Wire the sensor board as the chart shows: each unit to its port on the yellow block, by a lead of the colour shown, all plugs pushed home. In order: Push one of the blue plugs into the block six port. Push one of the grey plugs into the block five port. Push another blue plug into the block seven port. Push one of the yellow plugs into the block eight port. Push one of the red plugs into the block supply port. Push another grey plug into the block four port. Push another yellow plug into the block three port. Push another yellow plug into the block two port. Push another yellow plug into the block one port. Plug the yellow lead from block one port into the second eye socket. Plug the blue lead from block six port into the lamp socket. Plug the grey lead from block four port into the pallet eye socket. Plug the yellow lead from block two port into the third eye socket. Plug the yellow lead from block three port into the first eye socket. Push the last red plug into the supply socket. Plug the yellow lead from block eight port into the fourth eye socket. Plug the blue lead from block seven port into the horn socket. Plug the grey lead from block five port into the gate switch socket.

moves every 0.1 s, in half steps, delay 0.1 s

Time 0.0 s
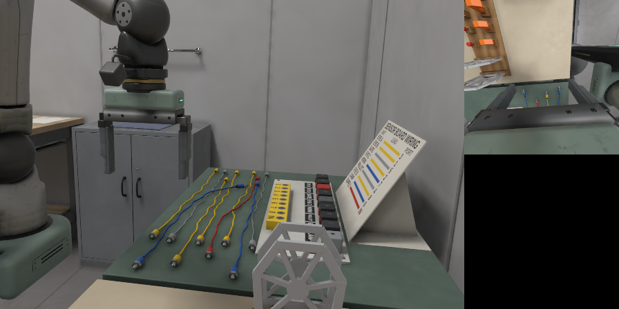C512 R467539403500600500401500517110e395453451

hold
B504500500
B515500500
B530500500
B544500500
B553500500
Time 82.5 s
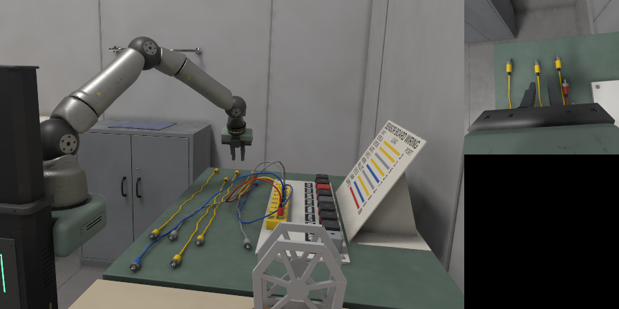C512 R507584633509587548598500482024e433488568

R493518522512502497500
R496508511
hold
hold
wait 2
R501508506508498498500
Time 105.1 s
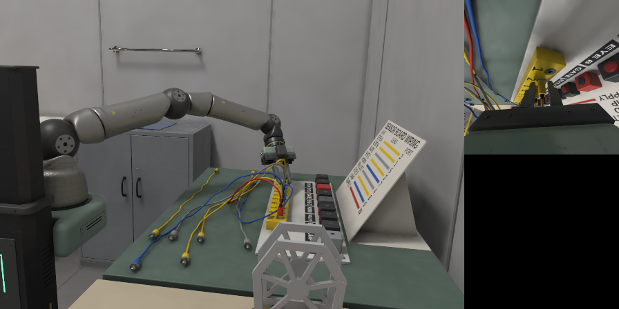C512 R545589572518576437596501529024e454525572

hold
hold
hold
hold
hold
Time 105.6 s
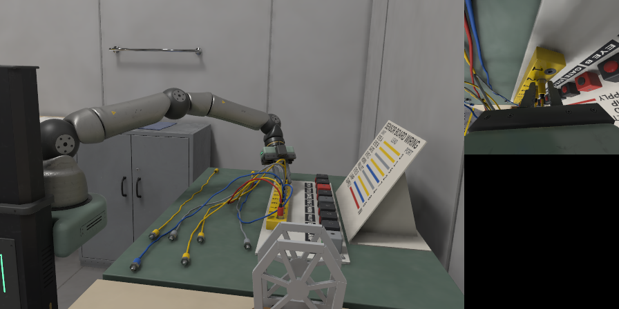C512 R545589572518576437596501529024e454525572

hold
hold
hold
hold
hold
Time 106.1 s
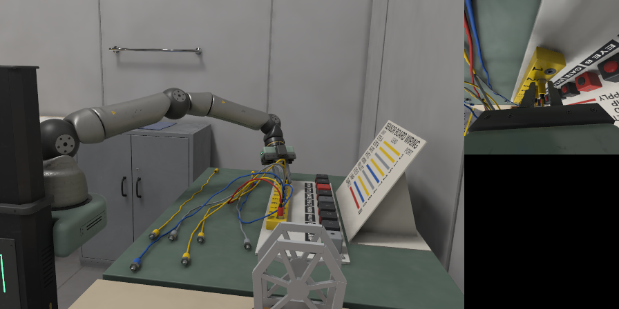C512 R545589572518576437596501529024e454525572

hold
hold
hold
hold
hold
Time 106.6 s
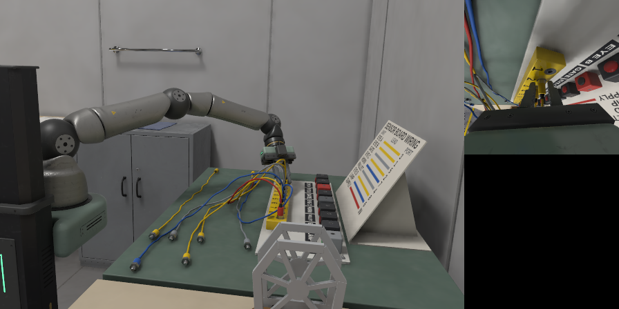C512 R545589572518576437596501529024e454525572

hold
hold
hold
hold
hold
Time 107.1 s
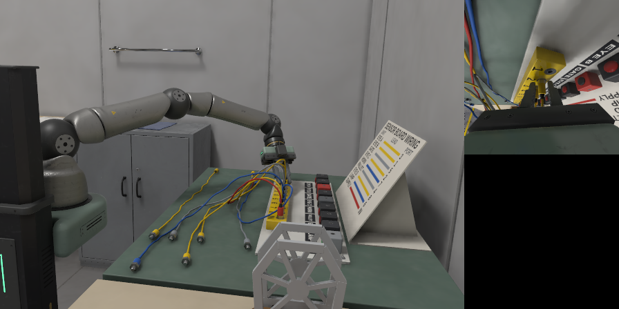C512 R545589572518576437596501529024e454525572

hold
hold
hold
hold
hold
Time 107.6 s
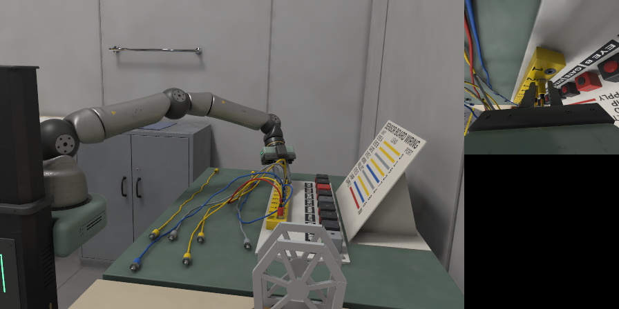C512 R545589572518576437596501529024e454525572

hold
hold
hold
hold
hold
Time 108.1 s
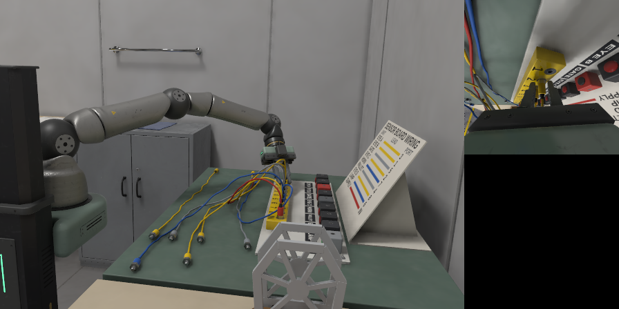C512 R545589572518576437596501529024e454525572

hold
hold
hold
hold
hold
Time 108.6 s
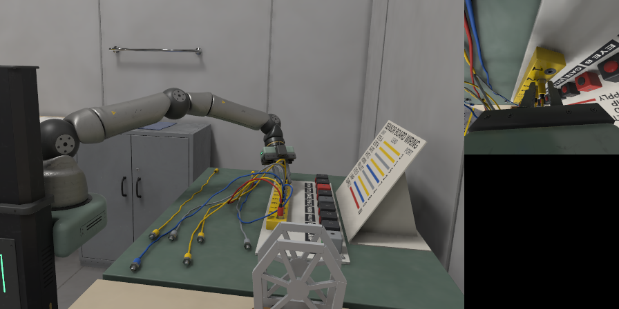C512 R545589572518576437596501529024e454525572

hold
hold
hold
hold
hold
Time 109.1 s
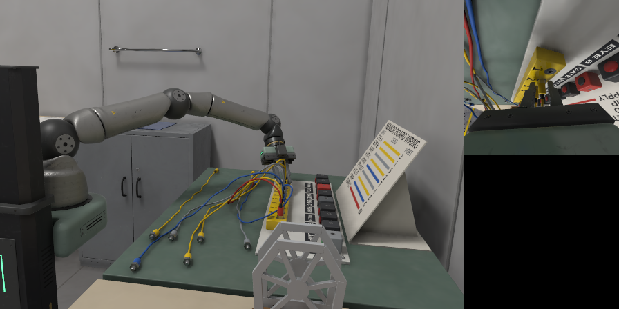C512 R545589572518576437596501529024e454525572

hold
hold
hold
hold
hold
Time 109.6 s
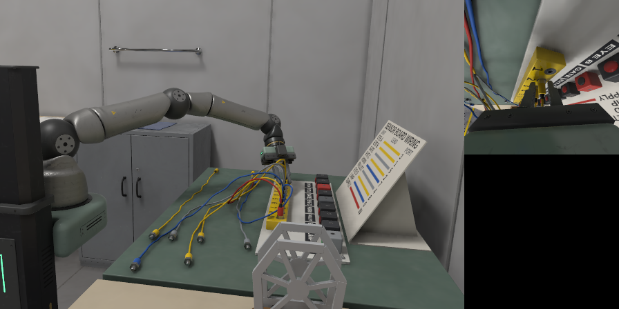C512 R545589572518576437596501529024e454525572

hold
hold
R498490509500500502500
R494478520502500502500
R486462530509502502500
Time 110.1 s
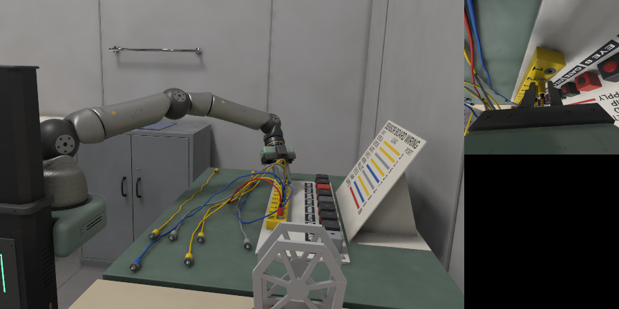C512 R545588573517576438596502529024e454525572

R478448540515506505500
R470438548524508505500
R462438551528512506500
R453446554530514508500
R449464556532514507500
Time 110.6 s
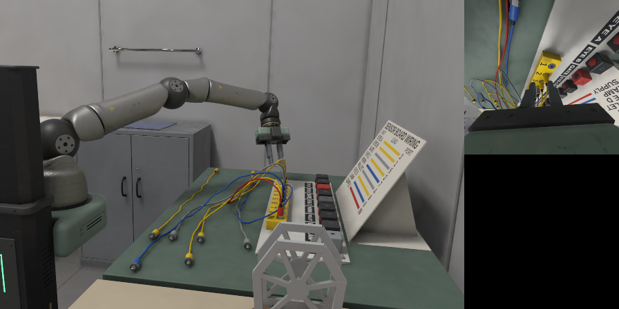C512 R535572587508589455598501520024e451513570

R442482560534516507500
R437498565536516506500
R437508565536516504500
R433512568535516502500
R433514568535514500500
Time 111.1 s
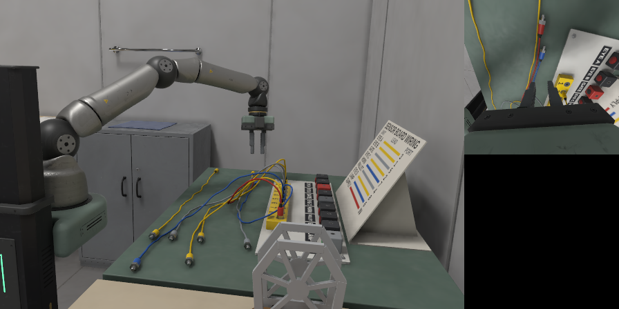C512 R520571603500599483600501507024e440496569

R435514568537514500500
R435512568537516500500
R435512566535516500500
R435514568534514498500
R437518565536514496500
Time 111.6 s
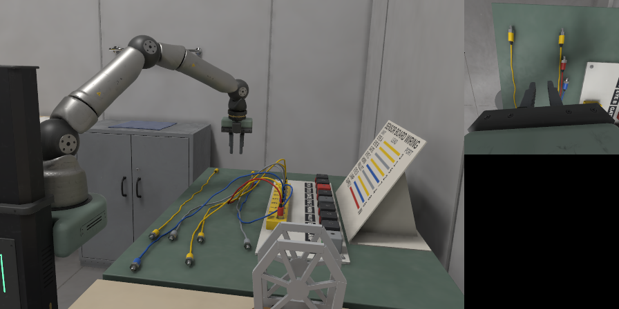C512 R501575622501598517600501493024e429483566

R443526564536514494500
R447532565534514495500
R458536559532514495500
R467536546527512494500
R478528531520508496500
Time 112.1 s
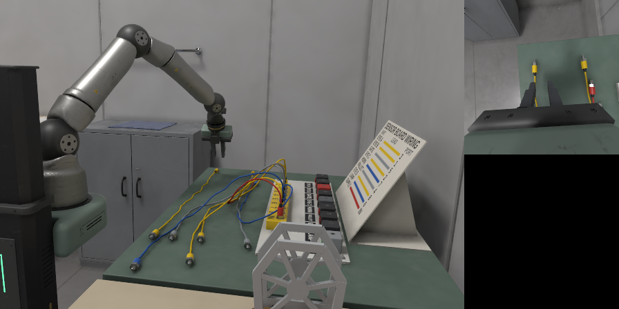C512 R486584640511587548598500479024e426479563

R486518521512504497500
R494508511
R497502503502500500500
hold
hold
